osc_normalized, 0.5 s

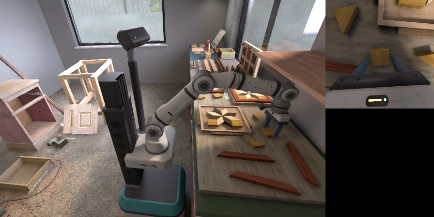R 692 -20 57, -1 -1 -100, -17 98 -1, 68. Base. Camera 247 -730 630, -15 83 -54, 99 14 -5

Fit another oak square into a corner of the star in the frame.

[0.005, 0.001, -0.032, 0.000, 0.000, 0.000, 0.49, 0.000, 0.000, 0.000]
